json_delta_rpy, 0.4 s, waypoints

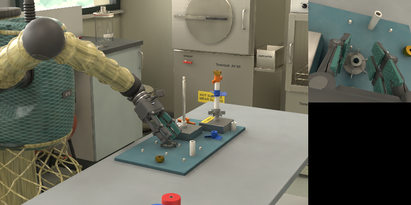R 685 -109 57, 75 -19 -64, -24 -97 0, 42. Camera 1335 -1635 627, -41 87 -27, 91 42 -1

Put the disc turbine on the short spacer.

{"arm": {"position": {"x": 0.0, "y": 0.1, "z": -0.3}, "grip": 0.00}}
